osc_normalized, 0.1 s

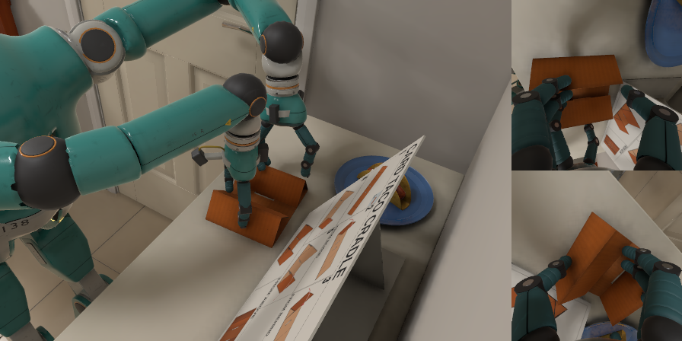R 432 234 36, -1 0 -100, -73 69 0, 73, tips 0 -46 146, 12 44 146, -12 44 146. L 459 343 68, 24 -17 -96, 97 13 22, 72, tips 0 45 146, 12 -44 146, -12 -44 147. Base. Camera 797 -266 686, -41 61 -68, 81 59 5

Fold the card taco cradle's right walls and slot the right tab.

[0.000, -0.012, -0.018, 0.000, 0.000, 0.000, -0.14, 0.000, 0.007, 0.000, 0.000, 0.000, 0.000, 0.000, 0.000, 0.000, 0.000, 0.000, 0.000, 0.000, 0.000, 0.000, -0.18, 0.000, 0.000, 0.000, 0.000, 0.000, 0.000, 0.000, 0.000, 0.000, 0.000, 0.000, 0.000]
